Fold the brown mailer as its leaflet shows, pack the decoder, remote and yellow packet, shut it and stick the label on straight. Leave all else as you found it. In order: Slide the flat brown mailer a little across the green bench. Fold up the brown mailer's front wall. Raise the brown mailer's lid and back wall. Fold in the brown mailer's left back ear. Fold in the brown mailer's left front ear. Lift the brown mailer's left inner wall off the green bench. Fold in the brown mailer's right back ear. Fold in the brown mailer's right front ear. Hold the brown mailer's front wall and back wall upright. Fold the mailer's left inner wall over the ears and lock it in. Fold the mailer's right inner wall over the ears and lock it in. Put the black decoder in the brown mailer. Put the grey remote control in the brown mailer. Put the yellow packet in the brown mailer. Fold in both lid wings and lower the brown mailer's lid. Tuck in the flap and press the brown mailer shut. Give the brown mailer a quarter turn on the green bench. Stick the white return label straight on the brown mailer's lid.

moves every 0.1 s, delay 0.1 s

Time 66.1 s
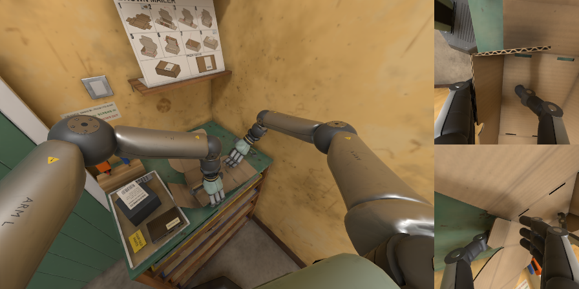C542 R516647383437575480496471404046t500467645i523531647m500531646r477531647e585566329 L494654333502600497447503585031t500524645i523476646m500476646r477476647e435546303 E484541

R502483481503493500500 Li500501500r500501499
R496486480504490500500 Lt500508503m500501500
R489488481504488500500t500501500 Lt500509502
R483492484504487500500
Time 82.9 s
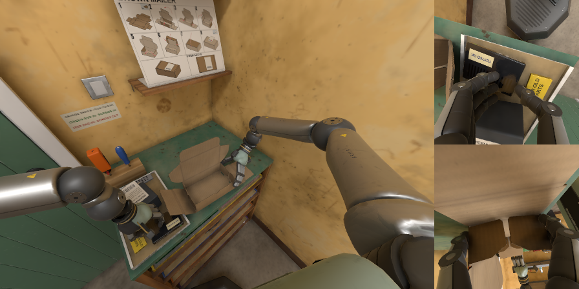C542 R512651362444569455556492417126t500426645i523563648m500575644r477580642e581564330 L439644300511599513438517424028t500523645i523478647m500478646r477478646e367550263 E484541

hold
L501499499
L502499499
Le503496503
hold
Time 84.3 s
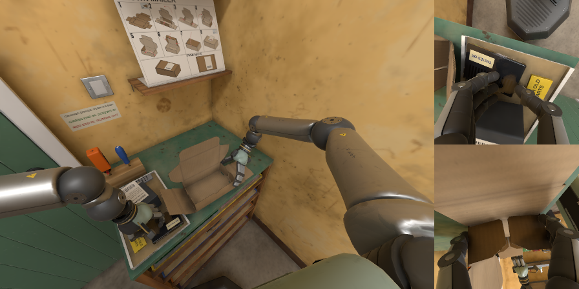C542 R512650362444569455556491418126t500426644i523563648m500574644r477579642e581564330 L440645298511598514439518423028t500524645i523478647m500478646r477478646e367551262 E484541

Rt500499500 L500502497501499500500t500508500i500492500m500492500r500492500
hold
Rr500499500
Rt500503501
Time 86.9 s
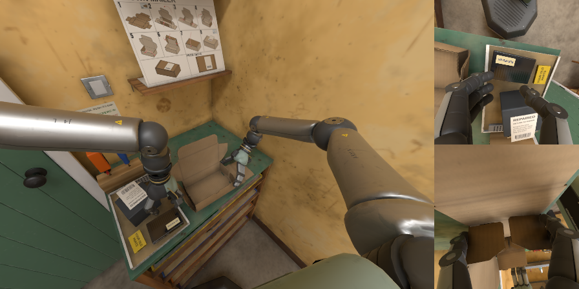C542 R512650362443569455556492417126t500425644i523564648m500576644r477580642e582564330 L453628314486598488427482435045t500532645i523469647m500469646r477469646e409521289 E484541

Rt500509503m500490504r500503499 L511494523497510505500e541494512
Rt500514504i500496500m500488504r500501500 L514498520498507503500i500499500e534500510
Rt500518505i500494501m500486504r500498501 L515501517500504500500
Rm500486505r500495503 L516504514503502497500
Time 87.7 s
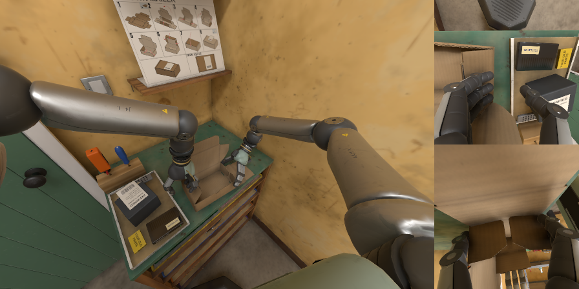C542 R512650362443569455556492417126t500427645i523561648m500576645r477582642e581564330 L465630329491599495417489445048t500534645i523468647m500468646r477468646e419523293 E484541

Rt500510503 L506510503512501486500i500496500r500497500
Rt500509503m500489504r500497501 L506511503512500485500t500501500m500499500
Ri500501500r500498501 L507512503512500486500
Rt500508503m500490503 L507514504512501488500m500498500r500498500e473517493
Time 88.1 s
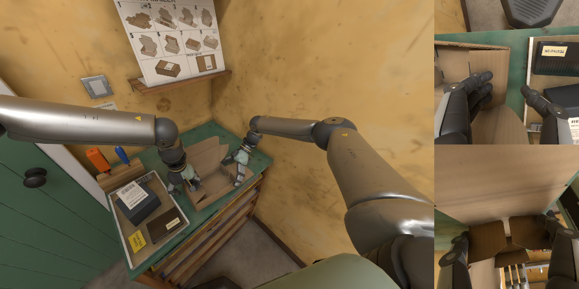C542 R512650362444569455556492417126t500426645i523562648m500576644r477581641e582564330 L469634331509599510417513445049t500534645i523468646m500468647r477466647e403529290 E484541

L507515503509501492500i500496501m500499500r500501500e486516498
Rm500489504 L506515503i500496501e499513504
Rt500509503i500499500 L505515502499500503500i500498501r500500501
L503515502496499508500t500496499i500502500m500502500r500501500
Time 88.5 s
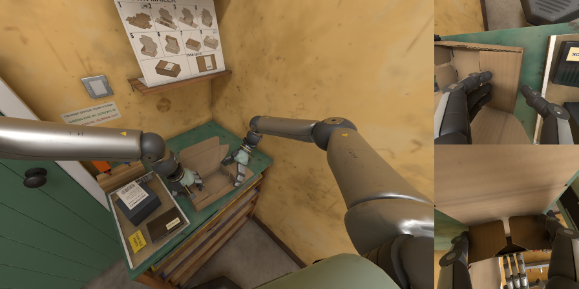C542 R512651362443569455556492417126t500426645i523562648m500576644r477582641e582564330 L472641333519596520419526448050t500535645i523465647m500467647r477466647e402534291 E484541

Rr500497501 L502515500494499510500t500488498i500507499m500506499r500505499
Rt500510503 L500514499493499511500t500477494i500513498m500512498r500512498
L499513498493499510500t500484496i500509499m500508499r500508499
Ri500498501m500488504r500497502 L499513497494499509500t500484496i500511499m500509499r500508499
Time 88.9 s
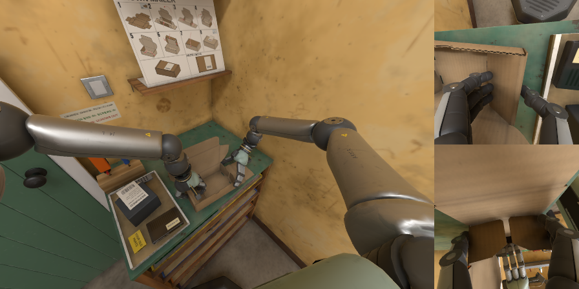C542 R512651362444569455556492417126t500427645i523562647m500576644r477581641e581564330 L472647334504599511417509446036t500526643i523471646m500472646r477473646e414535296 E484541

L499511497496499506500t500486497i500510499m500509499r500507499
Ri500497501m500487504r500496502 L499507497498500503500t500486497i500509499m500508499r500507499
L499504498t500485496i500507499m500508499r500507499
L499502498500500500500t500485496i500507499m500507499r500506499
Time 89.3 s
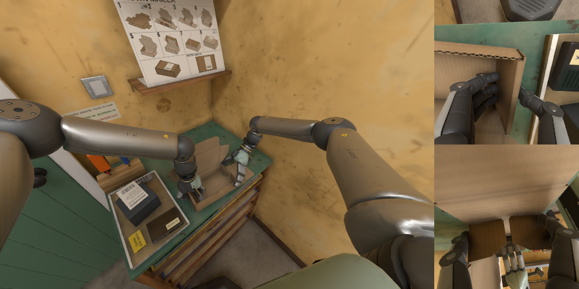C542 R512651362444569455556491417126t500427645i523562648m500576644r477582641e581564330 L471651332496600506417500445020t500519642i523480645m500481645r477480645e419537298 E484541

Lt500485495i500507498m500507498r500506498
L500500499t500485495i500507498m500507498r500506498
L500499499t500485495i500507498m500508498r500507498
L501499498t500486495i500506499r500506499
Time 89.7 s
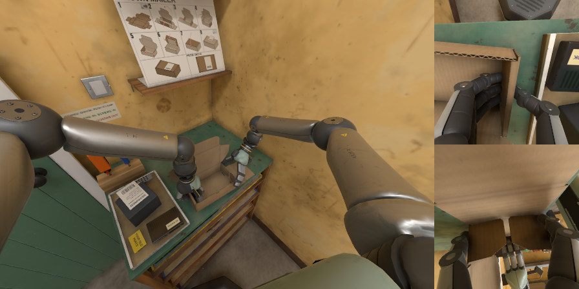C542 R513651362444569455556492417126t500426645i523562648m500576644r477581642e581564330 L469651332496600505417499444007t500512641i523487644m500487644r477487643e418537298 E484541

L501499499t500486495i500506499m500507499r500507499
Lt500485494i500506499m500507498r500507498
L502498499t500484493i500507498m500508497r500508497
Lt500483492i500508498m500509497r500509497
Lt500482491m500510497
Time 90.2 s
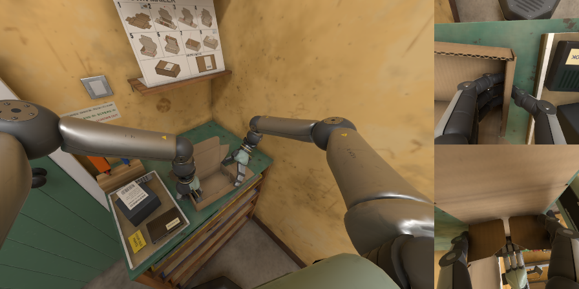C542 R513651362444569455556492418126t500426645i523562648m500576644r477581642e581564330 L469651331496600506417500444004t500511642i523489645m500489645r477489644e418537298 E484541

Lt500481491i500509497r500510497
Lt500480490m500511496r500511496
L502498500t500479489i500510496
Lt500478489m500512495r500512495
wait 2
L502500499t500483491i500507497m500509496r500509496
Rt500509503i500499500m500489504 L502502499t500488495i500505499m500506498r500506498
L502504499t500491496i500503499m500504498r500505498
L501505499t500493498i500502500m500503499r500504499
L501507499t500494499i500501500m500502500r500503499
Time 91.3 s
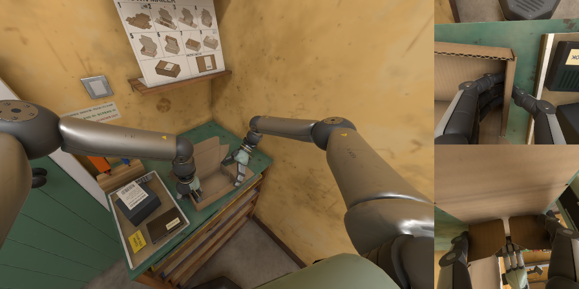C542 R513651362444569455556492418126t500426645i523562648m500576644r477581642e581564330 L469651332496600506417500444004t500512643i523489645m500489645r477489644e418537298 E484541

L501508499t500495499i500499500m500501500r500502499e505504502
L501505499500500500500t500495499
Lm500501500r500501500
Lt500495498i500501500m500499500
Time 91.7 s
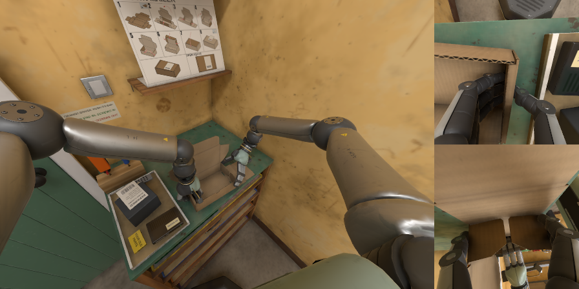C542 R512650362444569455556492418126t500426645i523562648m500576644r477581642e581564330 L469653331496600506417500444006t500513644i523489645m500488645r477489645e419538298 E484541

hold
Rt500506502m500491503r500498501 Lt500496499r500501500
Rt500502501i500499500m500497501r500499500 Lm500501500
Rt500499500i500501500m500501500r500501500 L501501499
L500502500t500495499i500501500m500502500r500502500
L500502500t500494498r500502499
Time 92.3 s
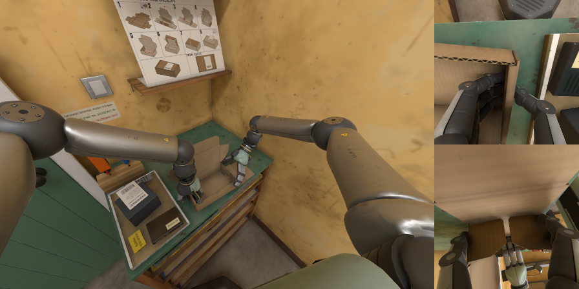C542 R512650362444569455556492418126t500423644i523563648m500579643r477584640e581564330 L469654332496600505417500444006t500513644i523489645m500489645r477489645e419538298 E484541

Rt500506502i500501499m500502499r500501499 L500502499
Rt500510504i500499500m500499501r500499501 Li500501500r500502499
Rt500513504i500496500m500497501r500496501 L500502499
Rt500511504i500495501m500495502r500495503
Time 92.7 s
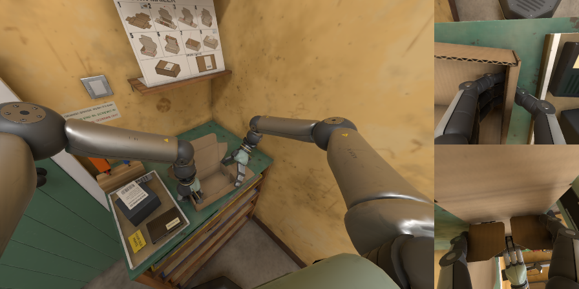C542 R512650362443569455556492417126t500427645i523564647m500580643r477585640e582564330 L470654332496600506417500444006t500513644i523489645m500489646r477489645e419538298 E484541

Rt500509503i500494501m500494502r500494503
Ri500494501
Ri500493501m500495502 Lt500491497i500503499m500503499r500504499
Rt500509503 Lt500482492i500508497m500508497r500508497
Lt500474485i500512495m500513494r500513494
Lt500474485i500512495r500513494
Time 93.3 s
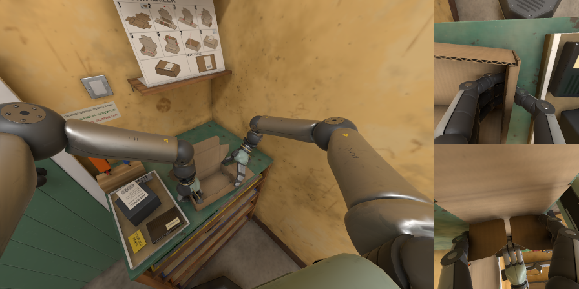C542 R512650362443569455556493417126t500427645i523564647m500579643r477583641e582564330 L469654332496600506417500444003t500511644i523491645m500490645r477490644e419538298 E484541

Rt500507502i500495501m500496502r500496502 Lm500513494r500514494
Rt500502501i500498501m500499501r500499501
Rt500499500i500501500m500501500r500501500
Rm500501499r500501499
Rt500499500i500502500
Rm500501499r500501499
Rt500498499i500504500m500503498r500503498
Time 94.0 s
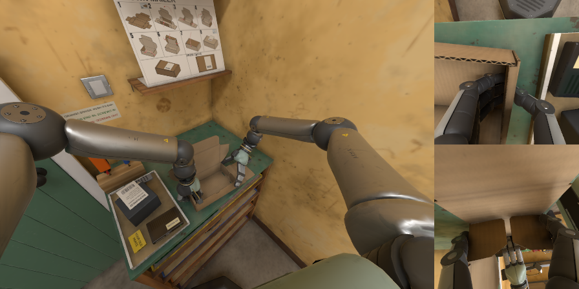C542 R512650362443569455556493418126t500425645i523565647m500580642r477585639e582564330 L469654332496600506417500444003t500511644i523491645m500490645r477490644e419538298 E484541

Rt500491495i500510499m500508494r500508494
Rt500487492i500515496m500509493r500509494
Rt500489494i500519493m500507496r500507496
Rt500495497i500512494m500503499r500503499
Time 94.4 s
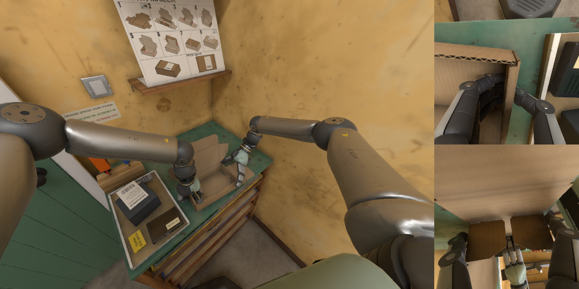C542 R512650362443569455556493418126t500417640i523577645m500587637r477592634e582564330 L470654332496600506417500445003t500511644i523491645m500490645r477490644e419538299 E484541

Ri500505497m500500501r500499501
Ri500499499r500497501
Rm500498502r500497502 L500502499500501500500
Rm500497502r500497502 L500503498500502500500
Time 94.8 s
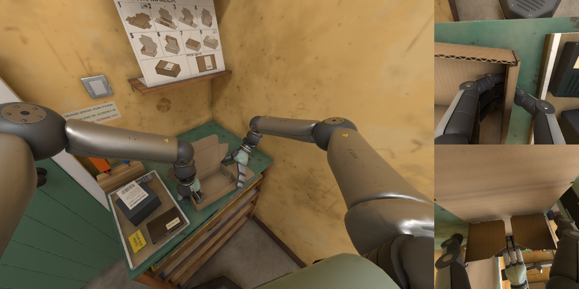C542 R512650362443569455556493417126t500414638i523584641m500589637r477592635e582564330 L470654332496600506417500445003t500511644i523491645m500490645r477490644e419538299 E484541

Rm500497502 L499504497
R501499500m500497502r500497502
R509499505m500497502r500497502
R517499510r500497502
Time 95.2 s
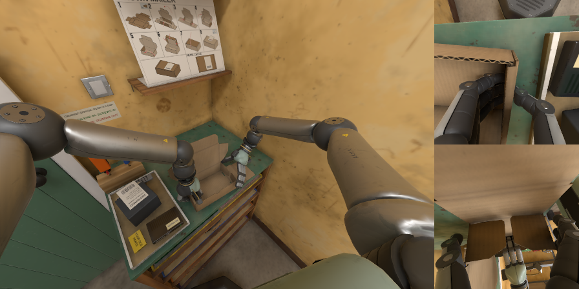C542 R513650362443569455556492417126t500414638i523584641m500586639r477590637e581564330 L469654332496600506416500446003t500511643i523490644m500490645r477490644e418538299 E484541

R521498510r500497502
R522497505r500497502
R522496489r500496502
R523494474i500500501m500498501r500499501
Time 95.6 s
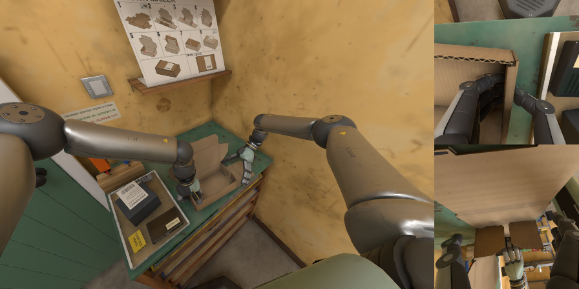C542 R522650365443569455556493417126t500414638i523584641m500584641r477586639e585562329 L470654332497600506416500446003t500511643i523490644m500490645r477490644e418538298 E484541

R521486466t500504503i500496503m500495503r500497503
R516477464t500507505i500492505m500492505r500494504
R510471463t500510506i500489505m500490505r500490506
R505470463499501501500t500512504i500489503m500489503r500488505
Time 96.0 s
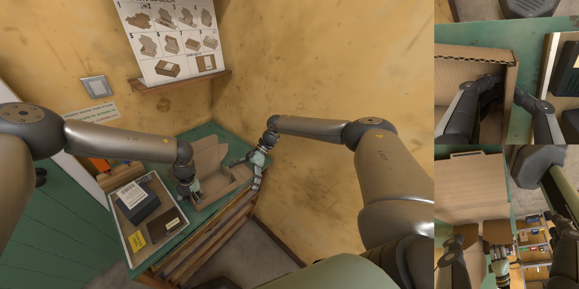C542 R530641349443569456556493417126t500419642i523577645m500577645r477580643e604558319 L469654332496600506416500446003t500511643i523490644m500490645r477490644e418538298 E484541

R493476466497503503500t500512503i500489502m500489502r500488504
R481484468495505504500t500507501i500490501m500490501r500490502
R471492470493507505500t500502500i500490500m500491500r500491500
R466496472493508507500i500495500m500495500r500490500
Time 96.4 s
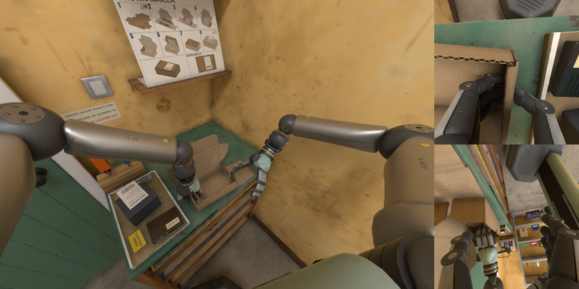C542 R523634336436564457550491414116t500430645i523564647m500564647r477566647e614560310 L469654332496600506416500446003t500511643i523490644m500490645r477490644e418538299 E484541

R465497472493508507500t500503500i500495500m500495500r500496500
R465496472493508507500t500507500i500497500m500497500r500495500
R464496472493509507500t500510500m500497500e505511493
R464497473494509507500t500504501i500498500m500498500e503510495
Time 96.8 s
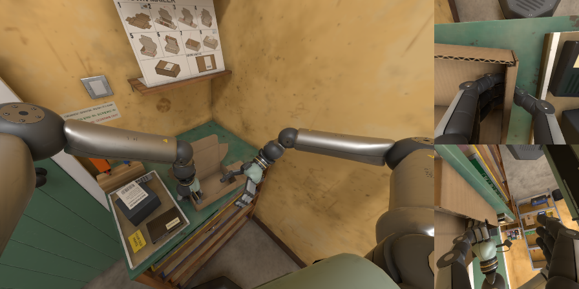C542 R510632326427554459541487410108t500433645i523559647m500559647r477560647e618566306 L469654332496600506416500446003t500511643i523490644m500490645r477490644e418538299 E484541

R463497472494509507500t500514502i500491501m500491501r500491501e500512498
R464498473493509507500t500501500i500499500m500499500r500499500
R467499476494507506500t500502499
R471501481496505505500
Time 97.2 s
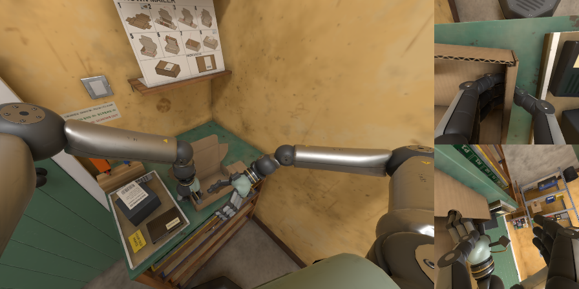C542 R493631314416541464530481407097t500441646i523556647m500556647r477556647e617572306 L469654332496600506416500446003t500511643i523490644m500490645r477490644e418539299 E484541

R476504488498504503500i500502500m500502500
R480506494
R483506497i500501500m500501500
R485506497
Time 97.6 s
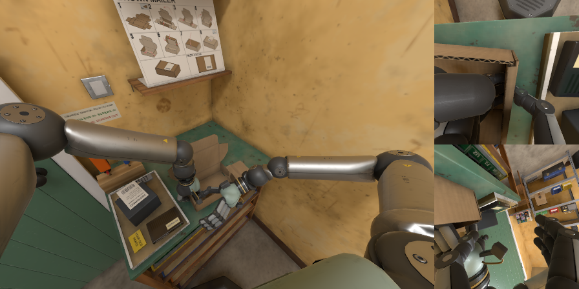C542 R485633311414538466528480406100t500440645i523558647m500558647r477557647e613576309 L469654332496600506416500446003t500511643i523490644m500490645r477490644e418539299 E484541

R490504498
hold
R499500499
hold
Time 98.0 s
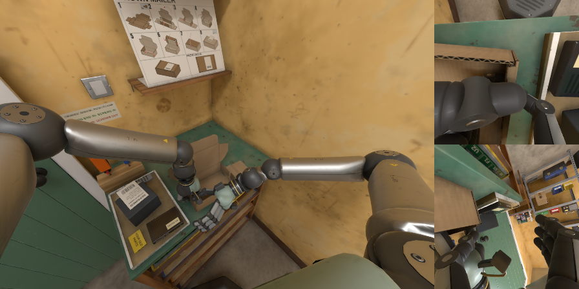C542 R481634310414538467527480406100t500440645i523558647m500558647r477557647e611578310 L469654332496600506416500446003t500511643i523490644m500490645r477490644e418539299 E484541

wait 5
R499503500
R500506500
R501507499
R501507499
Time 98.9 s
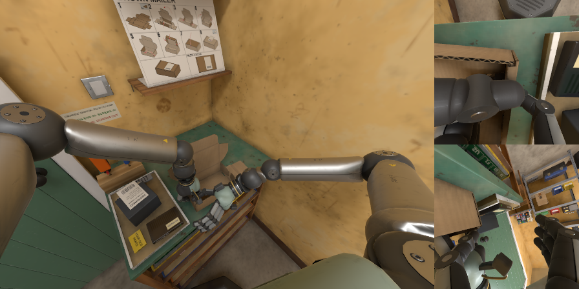C542 R481636310414538467528480406099t500441645i523558647m500558647r477557647e611578310 L469654332496600506416500446003t500511643i523490644m500490645r477490644e418539299 E484541

R502509499 Lt500476487i500511496m500514494
R502512499
R503514499
R503516498
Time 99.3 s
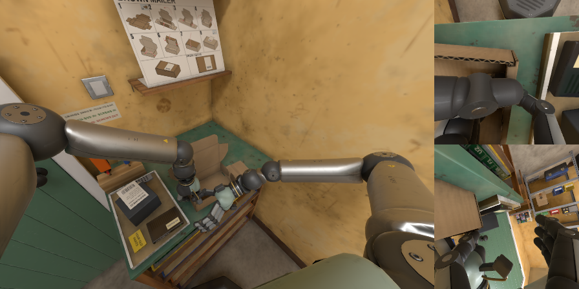C542 R481637311413537468529485405098t500442645i523558647m500558647r477557647e611579311 L469654332496600506416500446003t500511643i523490644m500490645r477490644e418539299 E484541

R503515498t500497500
L500503498
R503514498t500496500
hold
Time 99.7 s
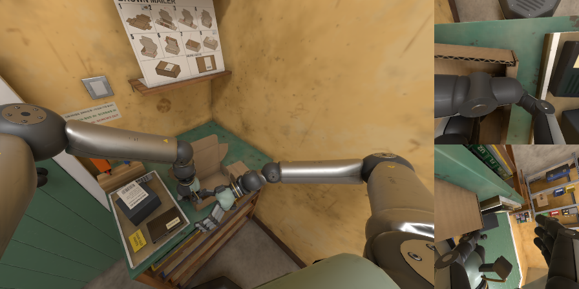C542 R482637311413537468529487405097t500443645i523558647m500558647r477557647e611579310 L469654333496600506416500446003t500511643i523490644m500490645r477490644e418539300 E484541

Rt500495499
R503515498
R503517498t500494499
R504519497
R504520497t500493499
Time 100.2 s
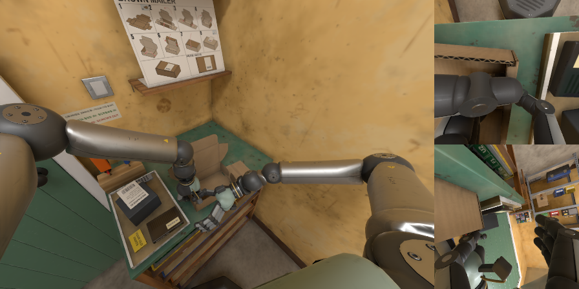C542 R482638311412536469529488405098t500442645i523558647m500558647r477557647e611580310 L469654333496600506416500446003t500511643i523490644m500490645r477490644e418539300 E484541

R504520498
R504520498
Rt500493500
hold
Rt500492500 Lt500478489i500510497
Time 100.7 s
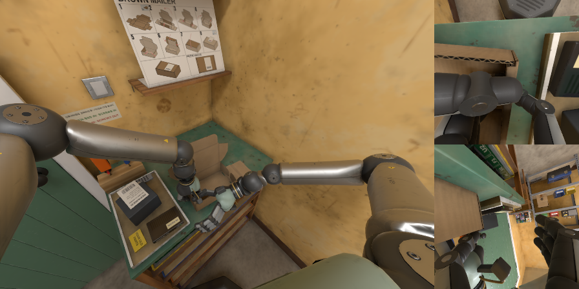C542 R482638311412536469529490405098t500442645i523558647m500558647r477557647e611580310 L469654333496600506416500446003t500511643i523490644m500490645r477490645e418539300 E484541

Rt500492499 L500502498t500484493i500506498m500511495r500510495
L501501499t500490496i500503500m500507497r500507497
Rt500492499 L501500499t500493498i500501501m500506498r500506498
Lt500494498i500500501m500504498r500504498
Rt500491499 Lt500495499i500499501r500503499
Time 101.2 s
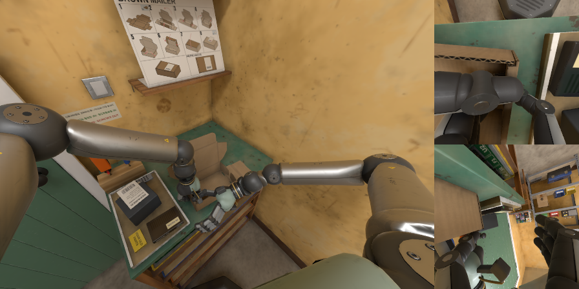C542 R482638311412536469529490405099t500441645i523558647m500558647r477557647e611580310 L469654333496600506416500446005t500512644i523490645m500490646r477490645e419539300 E484541

Lt500496499m500503498r500502499
Rt500491498 Li500498501m500503499r500501500
Lt500496499m500502499
Rt500491498 Lt500497499i500498501
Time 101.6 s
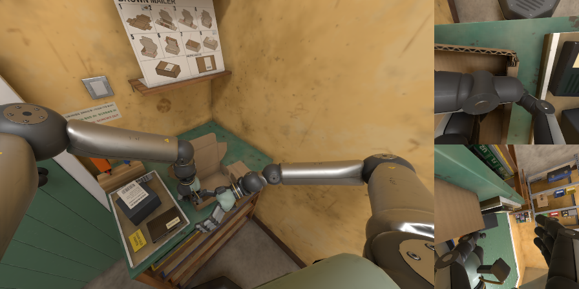C542 R482638311412536469529490405099t500441645i523558647m500558647r477557647e611580310 L469654333496600506416500446006t500513645i523490645m500489645r477489645e419539300 E484541

Lr500501500
R503518499 Lt500496498
R502512500 Lt500494498i500499501m500503499r500502499
R501504500t500491499 Li500500501r500503499
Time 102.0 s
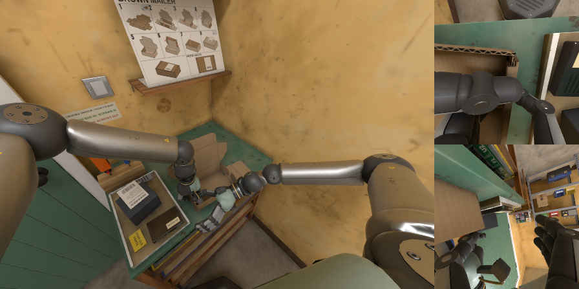C542 R482637311413537468529488405100t500440645i523558647m500558647r477557647e611580310 L470654333496600506416500446006t500513645i523489645m500489645r477489645e419539300 E484541

R500497501e497494505 Lt500493498m500504499
R499493502
R500493503 Lt500493497
R501497501t500496499
